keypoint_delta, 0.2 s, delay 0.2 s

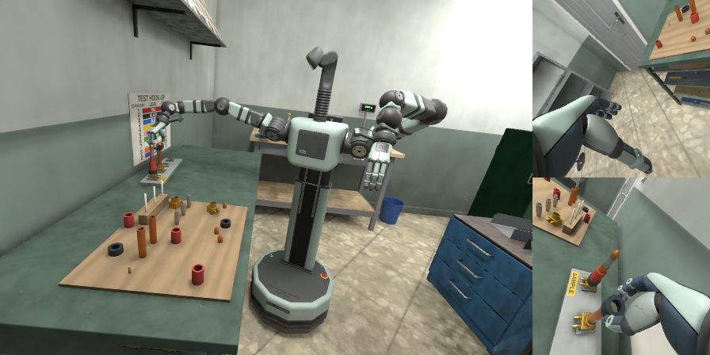R -492 306 1136, 14 99 -8, -50 0 -86, 29, tips 13 17 104, 20 59 105, 5 58 105, -8 36 47. L 331 213 663, 0 100 0, 41 0 91, 81, tips 13 10 103, 18 -89 104, 3 -89 105, -11 -90 102. Base. Camera 455, 4 34 94, 99 -11 0

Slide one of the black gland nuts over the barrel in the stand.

R499514500495500487510500512t501515497i500492498m500494498r500500500 L501500500499500500499500500 B500500500
